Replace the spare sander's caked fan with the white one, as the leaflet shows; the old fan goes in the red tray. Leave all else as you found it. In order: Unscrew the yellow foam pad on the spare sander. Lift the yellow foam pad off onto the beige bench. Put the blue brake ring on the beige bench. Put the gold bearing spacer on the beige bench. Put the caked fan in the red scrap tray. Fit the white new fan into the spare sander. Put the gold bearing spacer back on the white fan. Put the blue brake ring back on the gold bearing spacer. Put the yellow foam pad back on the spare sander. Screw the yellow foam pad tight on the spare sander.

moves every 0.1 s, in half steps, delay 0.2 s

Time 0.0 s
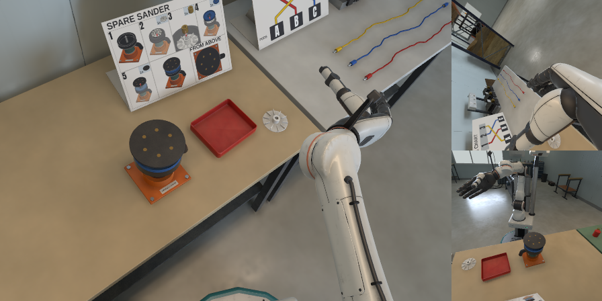C558 R594657395497524597593537493136t521485675i530648677m506649678r482650673l460647646e578650233

hold
Rt500498500i500503499m500501500
Rt500488495i500514493m500508495r500504498l500501499
Rt499477488i500524486m500521486r500508494l499508495
Rt499469480i500531474m500533477r500526481l499516489
Rt503474479m500527477r500531477l497526478
Rt499486487r500525478l496525476
Rt500492491i500505493m500505492l497517482
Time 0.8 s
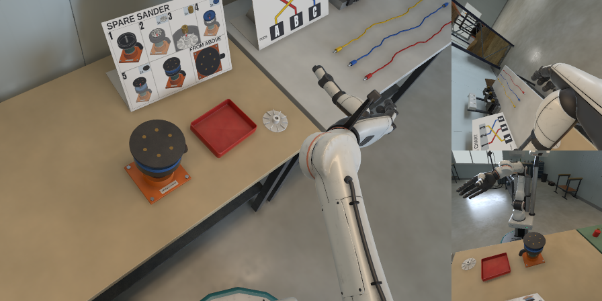C558 R594657395498524597593537493136t522457659i530679654m505680656r482674656l459661636e578650233

Rt499498496r500504494
Rl499505494
Rt500500499i500500501m500499500r500500501l501500500
R492502502499498498500t500507504i500494507m500493507r500494507l502493508
R479508503496494493500t500510509i500488512m500488512r500488512l504489513
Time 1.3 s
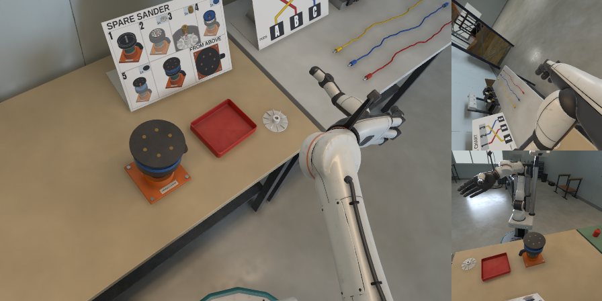C558 R594657395497524597593537493136t521448649i530684647m505685648r482686643l456678617e578650233

R459514505492488486500t500513512i500487513m500489512r500487512l503490511
R443520505489484481500t500512510i500487511m500488511r500487511l502491509
R430524503490482478500t500511507i500488510m500488510r500488510
R425526501489478476500t500508505i500494505m500489509r500490508l500494505
R428526499486478476500i500495504m500495504r500496504
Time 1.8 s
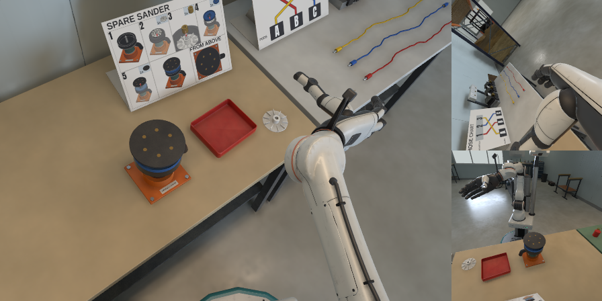C558 R582662395491532594597523501136t521465663i530667665m506668665r482668661l461662635e582650234

R430526498486478476500t500503502i500497502m500497502r500498502
R429528497486476476500t500502501i500497502
R427528498486476476500t500499501
R429526497486476476500t500500499i500495502m500497501
R428528495486476476500t500496498i500499500m500500501l499503498
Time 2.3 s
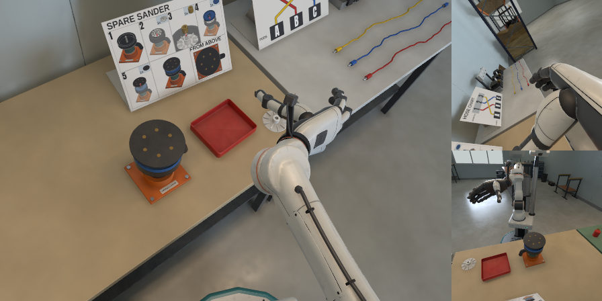C558 R562670394482547587598501519136t521471668i530661669m506661670r482662665l461656640e586649237

R428528495486476476500t500502500i500501500m500501500
R428528495486476476500t503501501
R431526496486476476500
R431526496486478476500t500501500
R430526494486478476500
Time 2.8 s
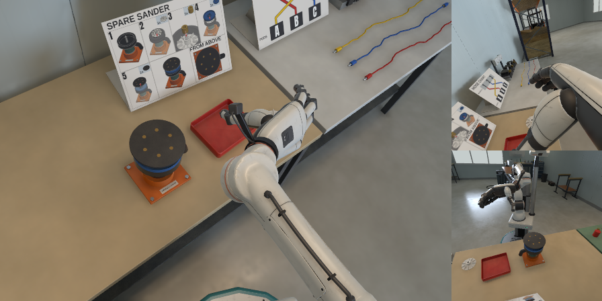C558 R542678392479562575590482540136t524472668i530661670m506662671r482662665l460659638e588648244

R427528493486476476500
R430526494484476477500t499500500
R432526493484476477500
R429526492486476476500
R428528490486476476500
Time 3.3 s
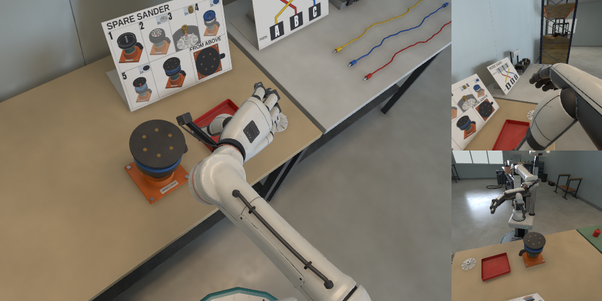C558 R523686389482576562573469560136t522473668i530661670m506662671r482662665l460659638e584646252

R429528492487478477500
R431528491487478477500
R429528492486476476500
R431526491486478476500
R428528490486478476500
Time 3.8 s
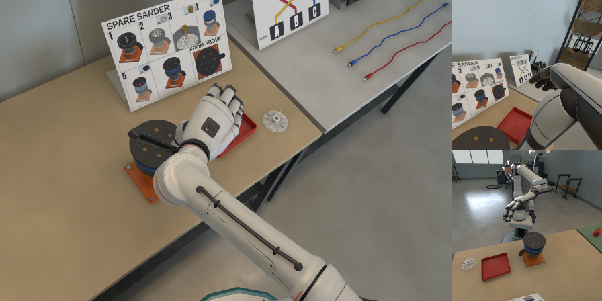C558 R503695386490587549551462578136t521473668i530661670m506662671r482662665l460659638e577644261

R430528489485478478500
R432526490485478478500
R438526492488478479500
R449520492491482484500
R465514495494488490500
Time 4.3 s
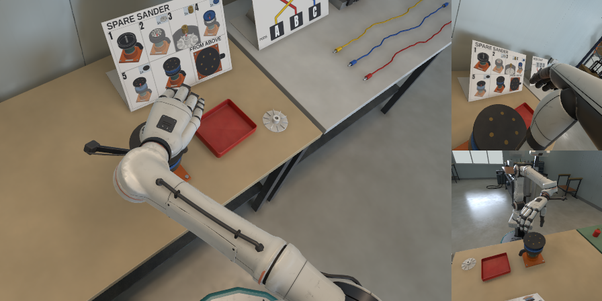C558 R485703383503593536525464590136t521473668i530661670m506662671r482662665l460659638e564645270

R482506496497494495500
hold
hold
hold
R502498499
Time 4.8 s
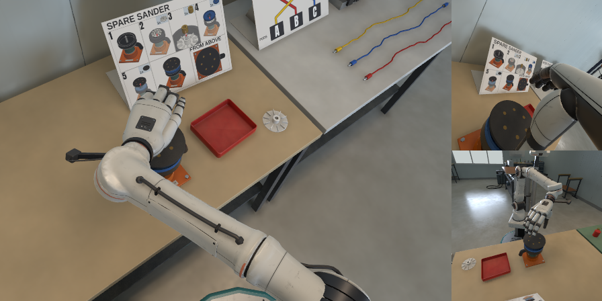C558 R480705382507594533518466592136t521473668i530661670m506662671r482662665l460659638e561645272

hold
hold
R504496500
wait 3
R504508502492500502500
R507518508486502503500
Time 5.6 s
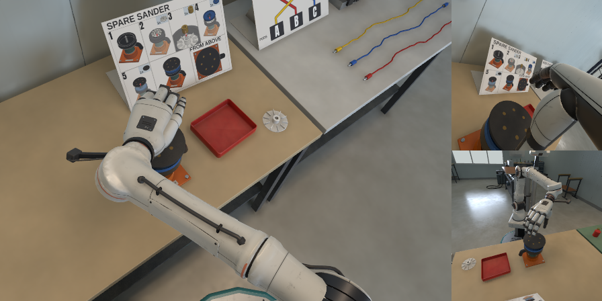C558 R480705382506594533518466592136t521473668i530661670m506662671r482662665l460659638e561645272

R512530516477502508500
R514538520472504511500
R515542522470504512500
R512542521472504511500
R511538515477502508500
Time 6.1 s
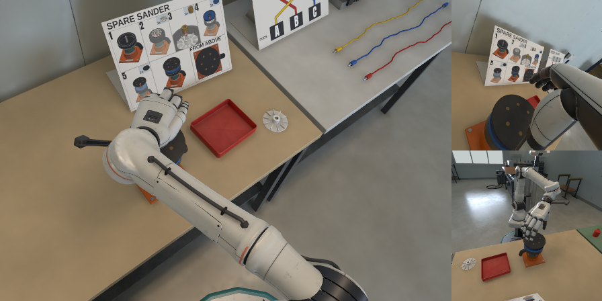C558 R481713385501599515522485596136t521473668i530661670m506662671r482662665l460659638e558646277

R508534509487502505500t500502502i500496502m500497502r500497502l500497502
R504528502495502503500t500502501i500498501m500499500r500496502l500496503
R504526500t500507503i500495502m500497501l500497502
R503516498t500501500i500501500m500499500
Rt500505502i500498501m500498501
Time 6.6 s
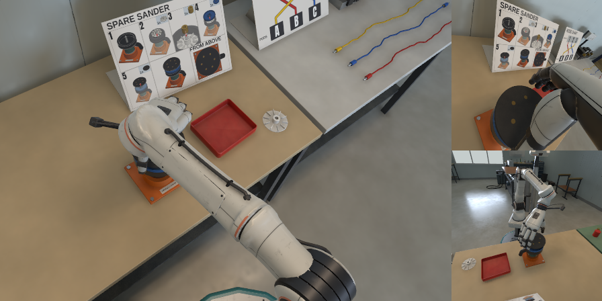C558 R482723387496600500524501597136t521474669i530658671m506660671r482659667l460656640e556648281

Rt500498500i500500501m500499501
Rt500501500i500498500r500496503l500496503
Rt500506502i500496502m500498501r500495504l500495503
Rt500503502i500495503m500496503r500497502
Rt500507505i500491505m500491505r500494503l500494504
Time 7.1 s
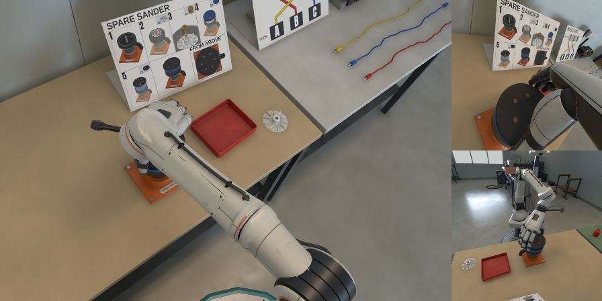C558 R482724387496600500524501597136t521477670i530656672m506658673r482656669l460653642e556648281

Rt500506504i500489504m500489504r500489502l500491506
Ri500489503m500488503r500488502
Rt500498499i500502500m500490501r500489500l500493504
Rt500507503i500501500m500499501r499500500l500501500
Rt500515504i500497500m500499500r500503500
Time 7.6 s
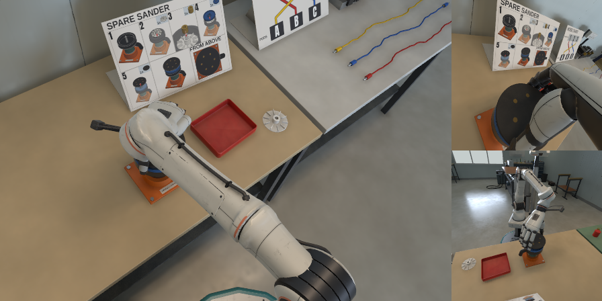C558 R483724387496600500524501597136t521481674i530648676m506646678r482643673l460641649e556648281

Rt500523506i500490503m500498501r500504500
Rt500523506i499491502r500499500
Rm500496500r500497501
hold
Rr500499500
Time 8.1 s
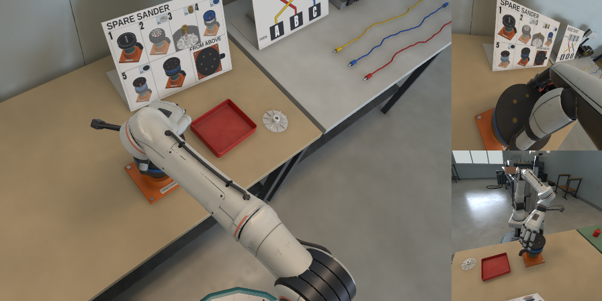C558 R482724387495600500524501597136t521481673i530650676m506647678r482644672l460643648e556648281

hold
R502502499502496499500
R502502496502480499500
R502502496500462500500
R502502495500454500500
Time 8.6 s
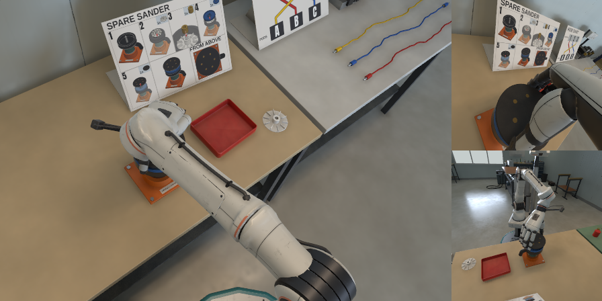C558 R482724387496600500522501598136t522481674i529650676m505646678r482643673l460643648e557647280

R502502495501452502500
R502502495501452502500t497521505r501501500
R502502495501452502500
R503504494500452500500
R504502495498454501500t500521505i500491502r500498500
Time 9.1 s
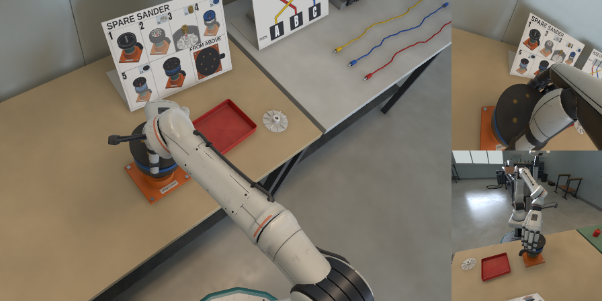C558 R482724386496600498480501598136t521481674i529650676m505646678r482644673l460643648e563646277

R504502495499454503500
R504502495499454503500
R504502495499454503500t502521505r500500501
R504502495498454501500
R504502495498454501500
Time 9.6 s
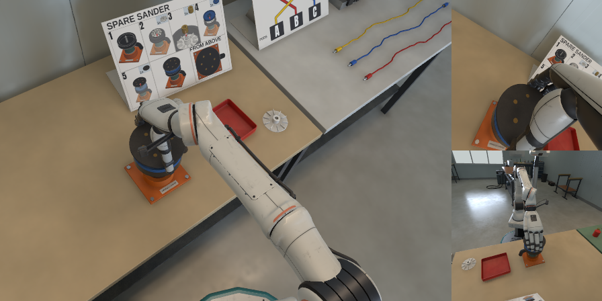C558 R482724385497600496440501580136t519482674i530650676m505646678r482643672l460643648e564646278

R502502496498456501500
R505502497498454501500
R505502497498456501500
R503502498498474501500
hold
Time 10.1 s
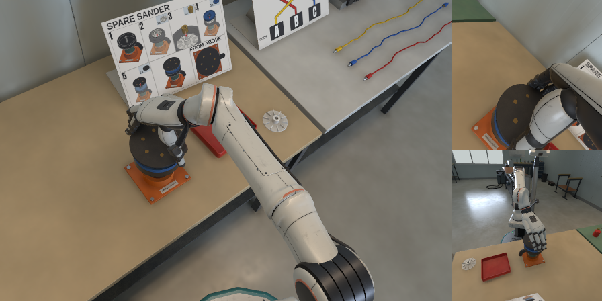C558 R483724385498600495412500547136t520482674i530650676m505646678r482644673l460643648e562648286

hold
R501502497500496500500t501516504i500496501m501497500
R501502497500492500500t501505502i500498501m500499500
R502502499500490500500t500499500i500501500m500501500r500501500
R502500499500492500500t500499499i500502499m500502500r500502500l500502499
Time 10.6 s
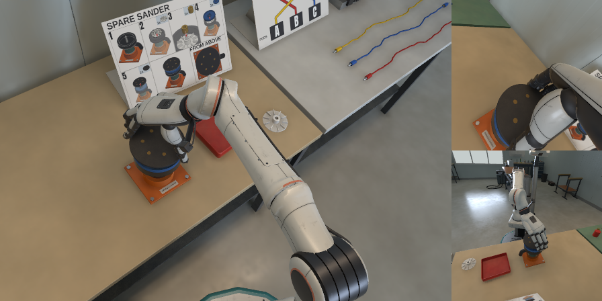C558 R483724385498600495408500539136t520481674i530650676m505646678r482644673l460643648e562648288

R501500497500492500500t500499499i500503499m500503500r500503500l500503498
R503498498501492502500t500499499i500503499m500503500r500503500l500503498
R506488499503496505500t500493497i500511495m500507497r500508497l500507496
R507474501507500512500t500490494i500511493m500512493r500515492l500513492
R511456503512500521500t500493495i500509494
